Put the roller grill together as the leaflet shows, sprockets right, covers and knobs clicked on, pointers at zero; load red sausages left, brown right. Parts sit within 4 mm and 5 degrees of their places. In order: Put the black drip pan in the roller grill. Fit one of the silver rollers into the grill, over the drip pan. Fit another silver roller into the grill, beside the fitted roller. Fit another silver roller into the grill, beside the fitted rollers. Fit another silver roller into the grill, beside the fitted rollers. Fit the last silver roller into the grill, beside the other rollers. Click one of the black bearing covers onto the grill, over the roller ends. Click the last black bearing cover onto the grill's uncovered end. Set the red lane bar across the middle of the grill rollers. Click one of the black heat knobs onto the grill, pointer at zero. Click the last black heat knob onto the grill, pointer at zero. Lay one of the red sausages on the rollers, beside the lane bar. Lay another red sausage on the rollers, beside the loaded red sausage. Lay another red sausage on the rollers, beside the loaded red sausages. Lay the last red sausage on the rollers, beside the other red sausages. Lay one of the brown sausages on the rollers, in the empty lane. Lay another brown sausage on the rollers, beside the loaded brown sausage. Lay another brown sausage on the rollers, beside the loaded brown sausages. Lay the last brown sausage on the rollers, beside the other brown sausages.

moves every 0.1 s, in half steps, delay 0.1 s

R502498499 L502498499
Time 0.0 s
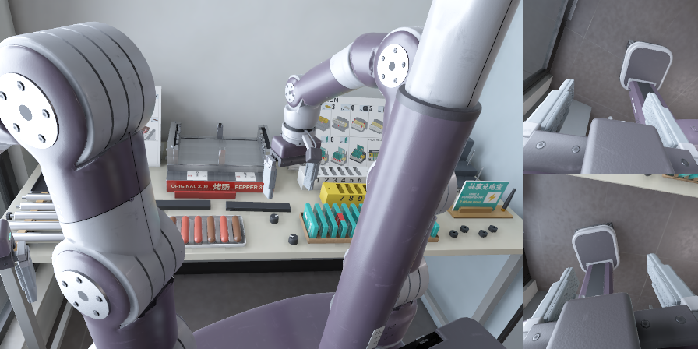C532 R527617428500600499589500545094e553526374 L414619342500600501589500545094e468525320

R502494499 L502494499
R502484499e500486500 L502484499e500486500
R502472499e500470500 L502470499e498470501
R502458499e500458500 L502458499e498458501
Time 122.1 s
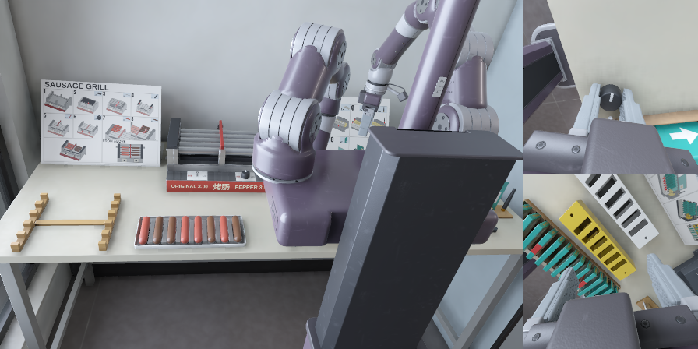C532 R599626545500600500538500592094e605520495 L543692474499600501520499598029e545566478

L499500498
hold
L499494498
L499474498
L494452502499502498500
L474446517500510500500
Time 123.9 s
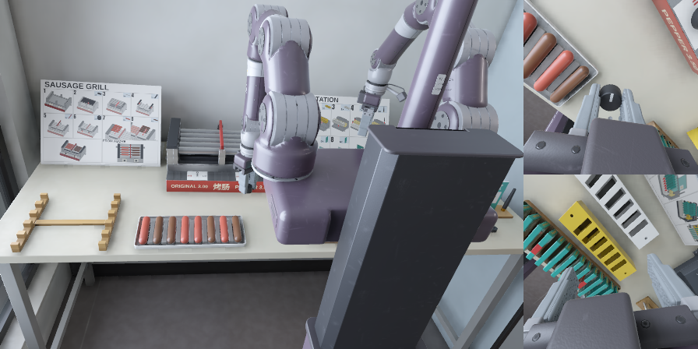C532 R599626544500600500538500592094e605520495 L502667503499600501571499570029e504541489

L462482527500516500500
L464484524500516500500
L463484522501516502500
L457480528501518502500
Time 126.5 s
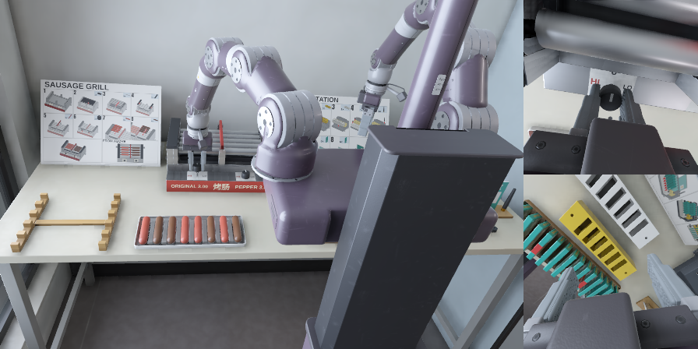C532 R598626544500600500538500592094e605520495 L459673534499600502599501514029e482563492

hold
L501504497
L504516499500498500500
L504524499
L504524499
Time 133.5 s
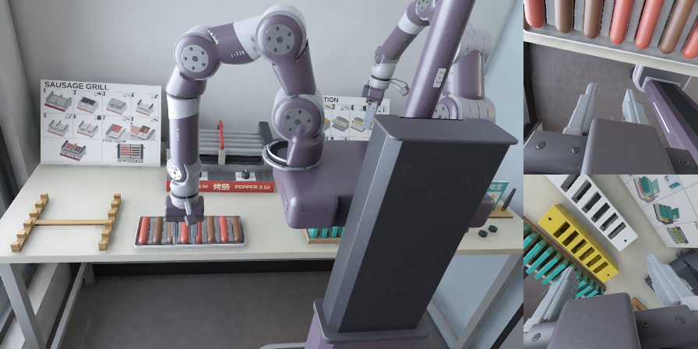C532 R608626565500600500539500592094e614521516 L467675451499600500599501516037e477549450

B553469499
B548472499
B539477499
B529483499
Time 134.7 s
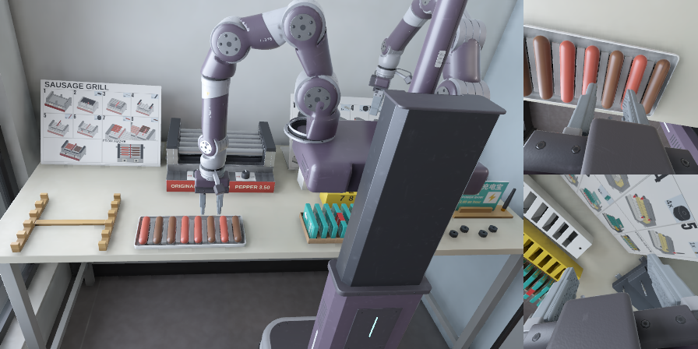C532 R619626591500600500539500592094e625520542 L477675478499600500599501516037e487549476

hold
hold
L523498486500500500493
L545496477
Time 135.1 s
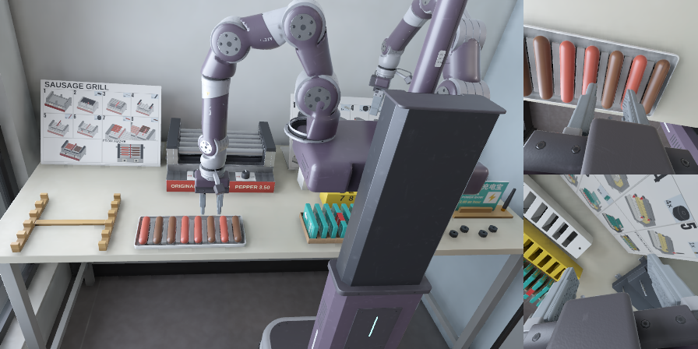C532 R619626591500600500539500592094e625520542 L479675477499600500599501516032e488549476

L553494475
L545496477
L527498485
L511498494
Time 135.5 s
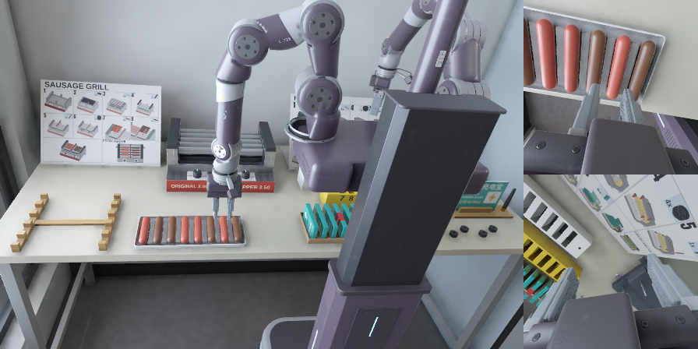C532 R619626591500600500539500592094e625520542 L487674473499600500599501516030e497548472

hold
hold
L502522512
L501546525502498499500
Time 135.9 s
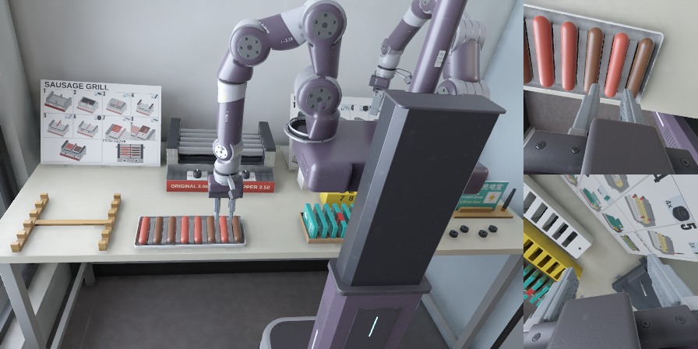C532 R619626591500600500539500592094e625520542 L487676474499600500599501516030e497550473

L503556524
Re501500502 L502556514e471554513
L501548504e466546511
Re499500498 L501538497499500503500e470536505
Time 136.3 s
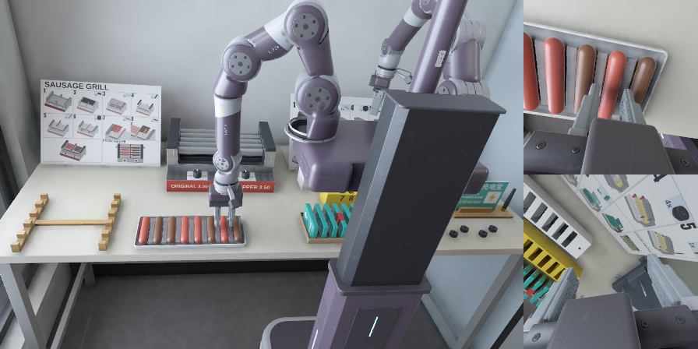C532 R619626591500600500539500592094e625520542 L487688477500600500599500516030e492561476

L501522497e480522504
Le492508502
hold
hold
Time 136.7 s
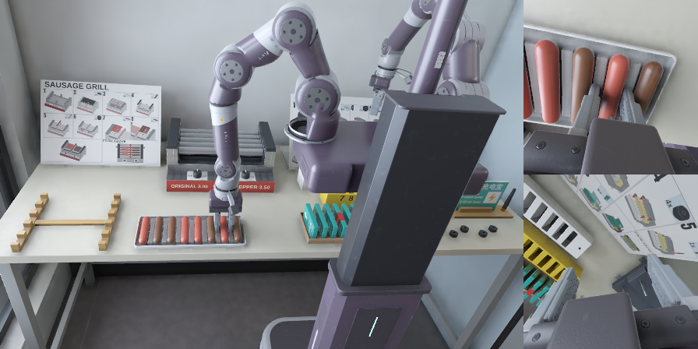C532 R619626591500600500539500592094e625521542 L487691477499600500599501516030e489564477

L502500499500500500489
hold
hold
hold
L502500499500500500496
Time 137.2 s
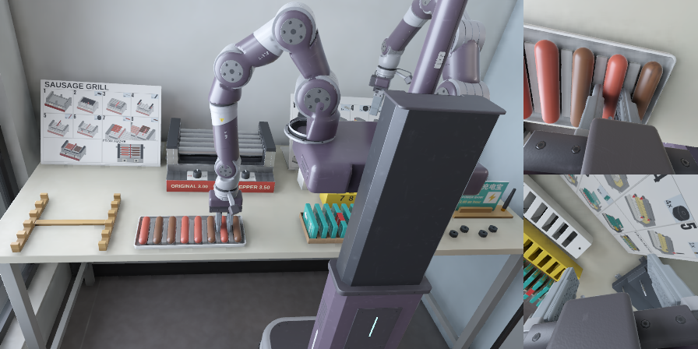C532 R619626591500600500539500592094e625521542 L487691477499600500599501516021e489564477

hold
hold
Re500498500 L501474497e493476498
Re500500500 L499448503e488448502
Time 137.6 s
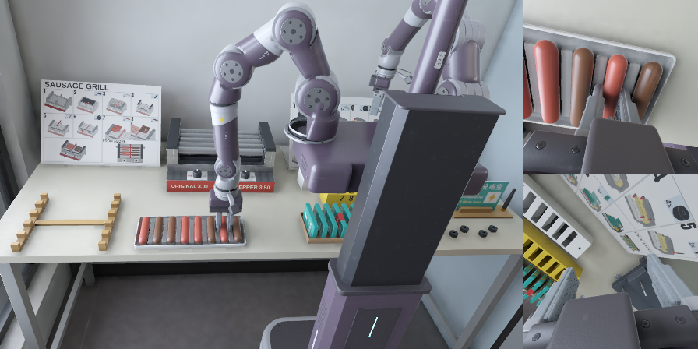C532 R619626591500600500539500592094e625521542 L488689477499600500599501516021e489562477

Re500502500 L491430519500492500500e491432519
Re500504500 L488428542502482499500e504432539
L479432565503472501500
L473438582503464501500
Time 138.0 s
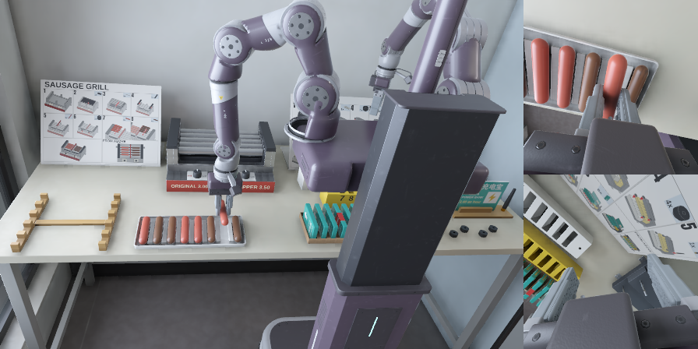C532 R619626591500600500539500592094e625521541 L485675485498600500596502528021e490548484

Re500502500 L469440589502460499500e499444571
L469442589502460499500
L471444587503462501500
L472444584503464501500
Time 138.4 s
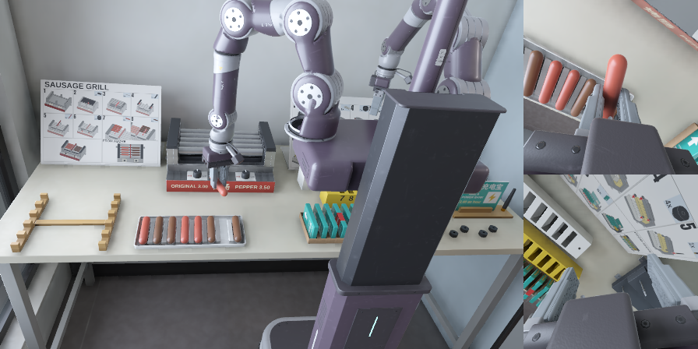C532 R619626591500600500539500592094e625521541 L479663504498600501585501553021e492537497

L470442585503464501500
L472444584502464499500
L473448588504462499500
L472454591504462499500
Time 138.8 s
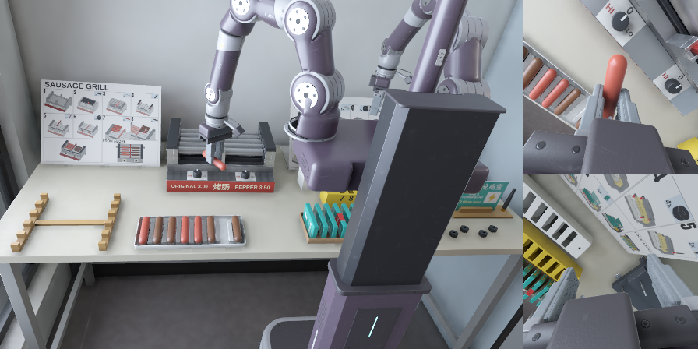C532 R619626591500600500539500592094e625521541 L473652522497600502567501574021e497531504

L470468591504462499500
L468480592506460498500
L469490589506460498500
L469494589506460498500
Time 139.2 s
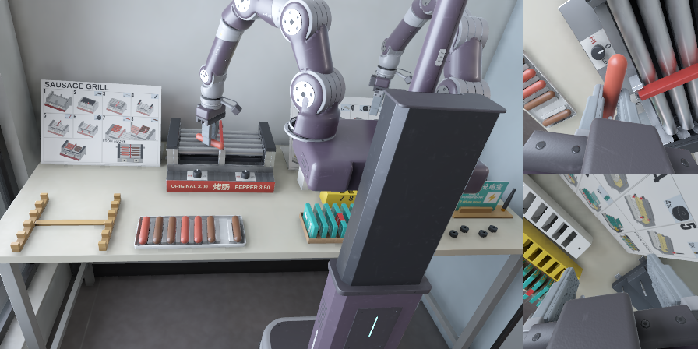C532 R619626591500600500539500592094e625521541 L467647541498600503544498590021e497533512

L470496591506462498500
L469496589506462500500
L469496589504460499500
L469496589504460499500
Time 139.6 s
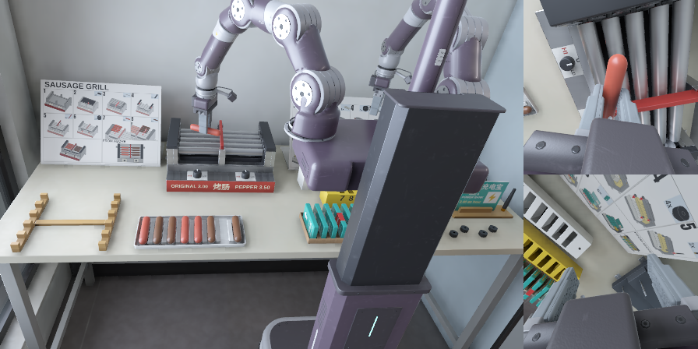C532 R619626591500600500539500592094e625521541 L462647558499600505521495598021e495538518

L469498589506462498500
L471498587506462498500
L476502570504468499500
L483506552504478499500
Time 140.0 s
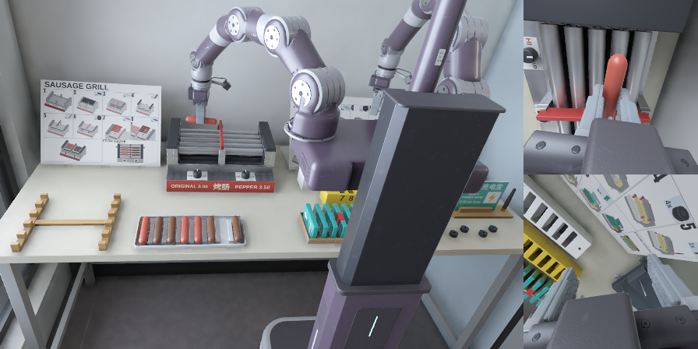C532 R619626591500600500539500592094e625521541 L455647578500600507491493599021e492553528

L490506528503488501500
L499502509
hold
L503496497502500499500
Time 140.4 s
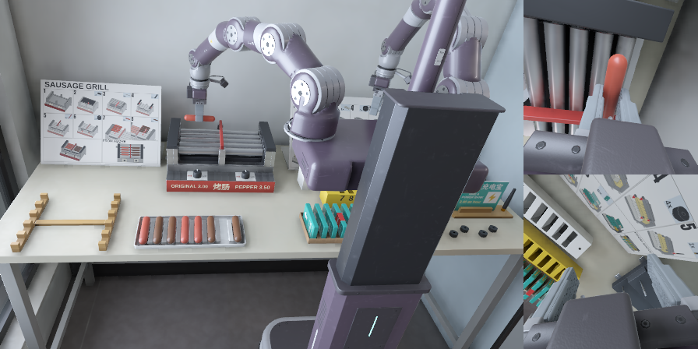C532 R619626591500600500539500592094e625520541 L454648582499600508486492599021e492557530

hold
Le492486513
hold
hold
L504518499
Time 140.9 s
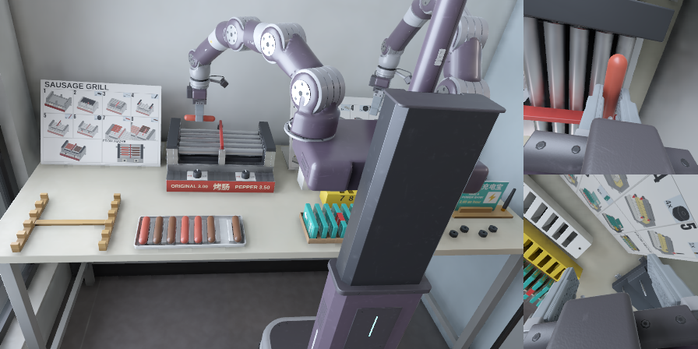C532 R619626591500600500539500592094e625521541 L454648582499600508486492599021e492557530

L504538501
L504542501
L502536499500500500500
L501530497
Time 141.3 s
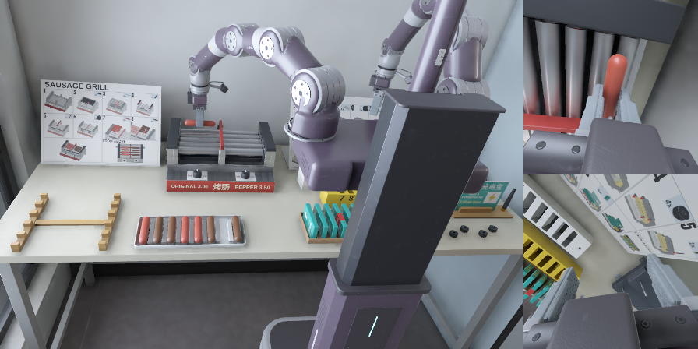C532 R619626591500600500539500592094e625521541 L454656583500600508486492599021e491564531

L501526497
L503514497
hold
hold
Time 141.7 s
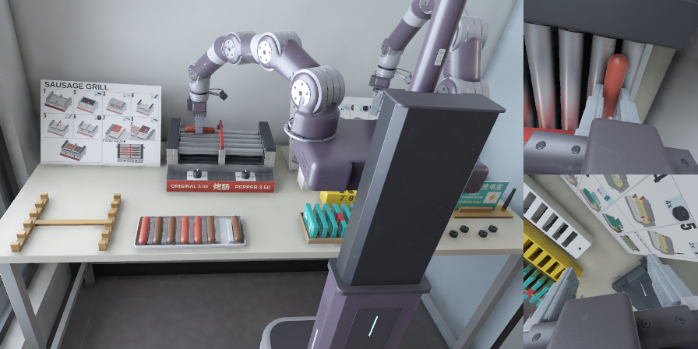C532 R619626591500600500539500592094e625521541 L454661582500600508486492599021e491567531

hold
L502496499
L502496499500500500510
L502496499500500500506
hold
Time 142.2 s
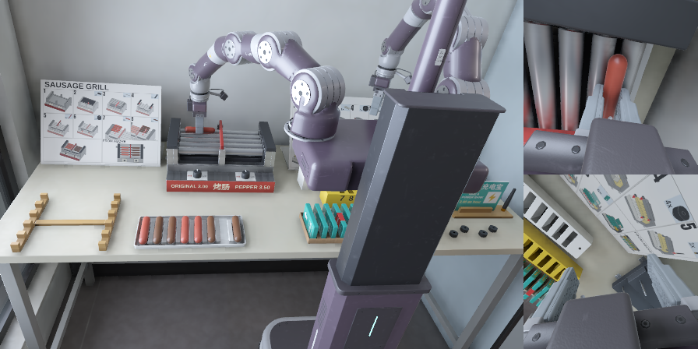C532 R619626591500600500539500592094e625521541 L454661583500600508486492599030e491567531

hold
L503494497
L503470495
L501446491501498502503
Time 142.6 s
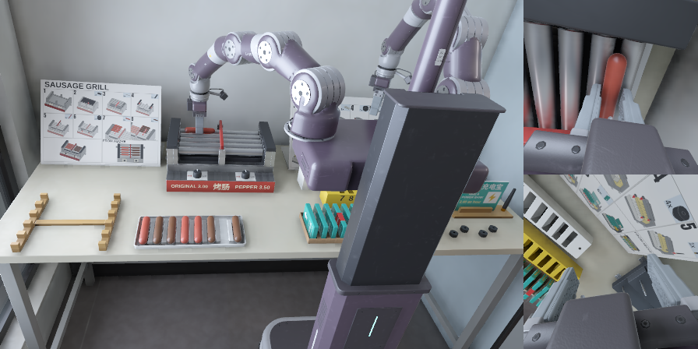C532 R619626591500600500539500592094e625521541 L454660583500600508486492599027e491565531

L505440469500488500500
L510450444497478499500
L513470427497470499500
L515488414497464499500
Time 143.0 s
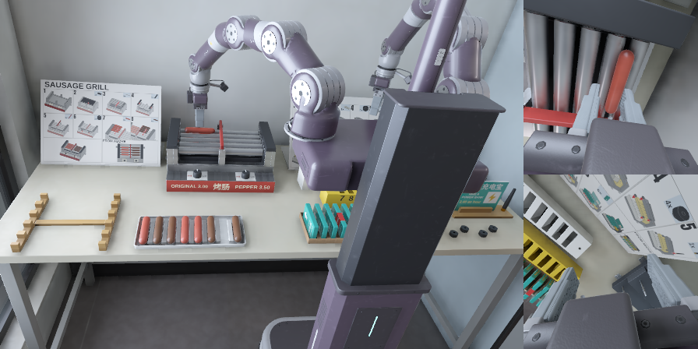C532 R619626591500600500539500592094e625521541 L455649575499600508476492597030e492550526

L515498407497460499500
L515498409496460499500
L515498409496460499500
L517498407497462499500
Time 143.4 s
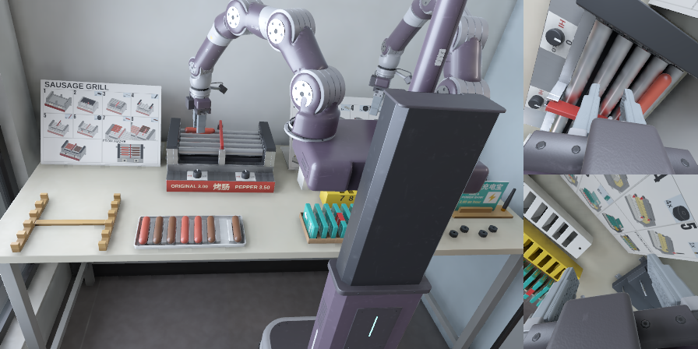C532 R619626591500600500539500592094e625521541 L457649557497600506450493586030e492541518

L517500407497462499500
L517500407497460499500
L515504407496460499500
L515510409496460499500
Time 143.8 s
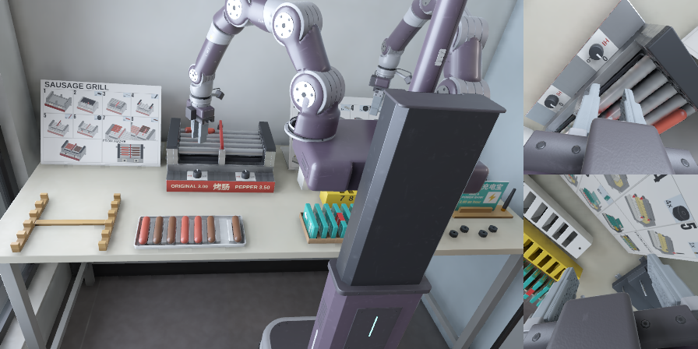C532 R619626591500600500539500592094e625521541 L459649538496600504428494569030e492535509

L515520409496460499500
L515530409497460499500
L515538409497460499500
L515540407497462499500
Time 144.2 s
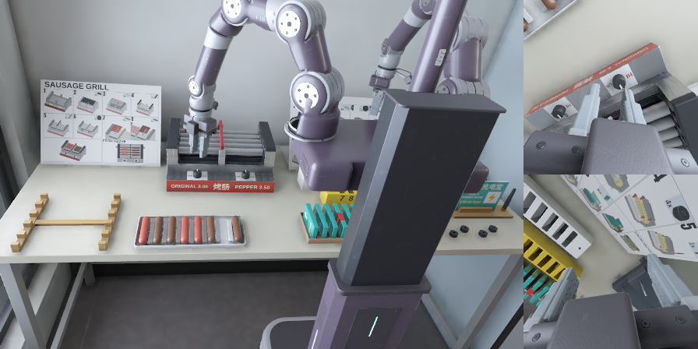C532 R619626591500600500539500592094e625521541 L462655519497600502411496546030e489535501

L517540407497462499500
L517538407500460500500
L515538409500460500500
L515538409499460498500
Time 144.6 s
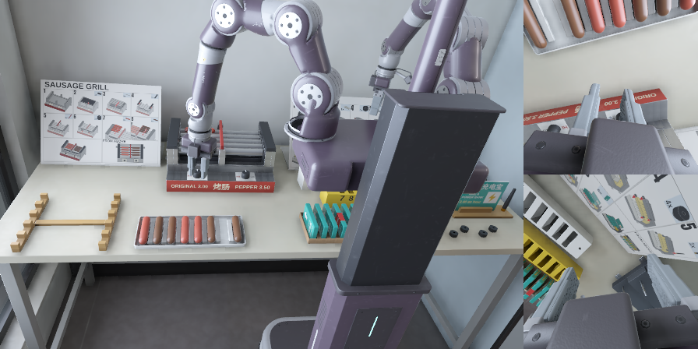C532 R619626591500600500539500592094e625521541 L464663500497600501402497519030e484540491

L515540409497462499500
L515538414498464501500
L513530429500470500500
L508520447500476500500
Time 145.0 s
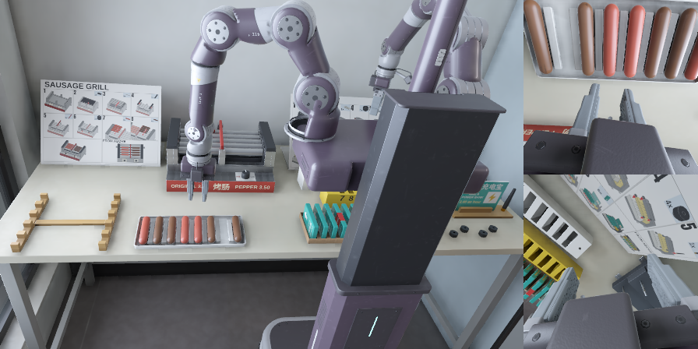C532 R619626591500600500539500592094e625521541 L467672482498600500400498492030e480547479

L503510470
hold
hold
L502496499500500500500
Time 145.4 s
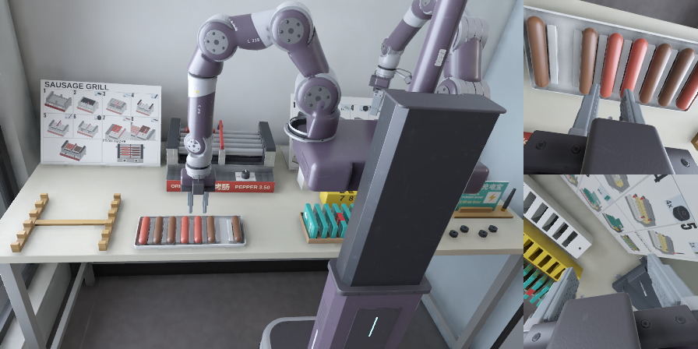C532 R619626591500600500539500592094e625521541 L467674477499600500401499484030e480548476

L501498497
hold
hold
L507524487
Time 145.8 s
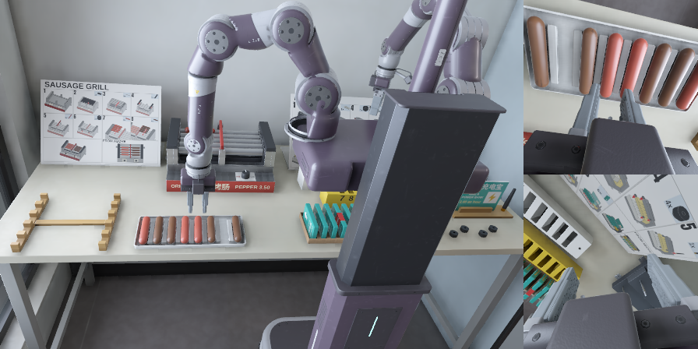C532 R619626591500600500539500592094e625521541 L467674477499600500401499484030e480548476

L509548476
L510558478502500499500
L505554488
L503546495
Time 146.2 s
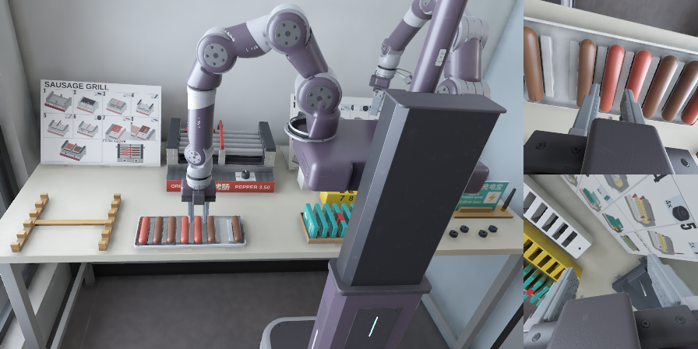C532 R619626591500600500539500592094e625521541 L469684474499600500401499484030e477559473

L502534499
L502516499
L502504499
hold
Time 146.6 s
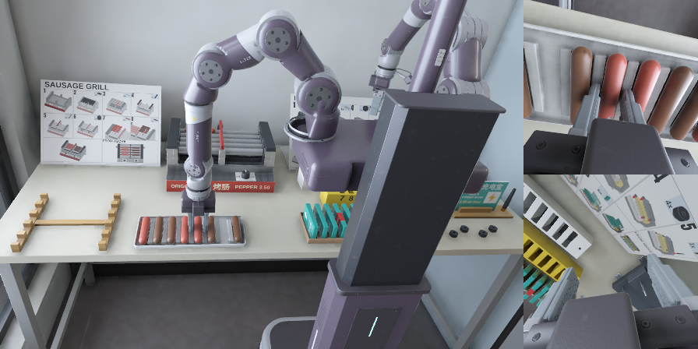C532 R619626591500600500539500592094e625521541 L469690473499600500401499484030e478564473

hold
hold
L501498497500500500489
hold
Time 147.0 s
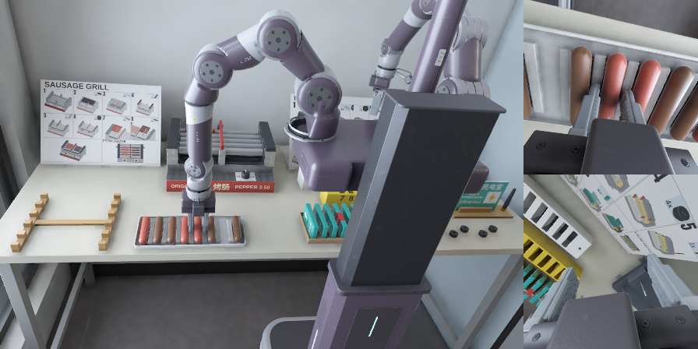C532 R619626591500600500539500592094e625521541 L468690473499600500401499484025e478564473

hold
L502498499
hold
L502498499501500502497
L502498499501500502497
L502498499500500500497
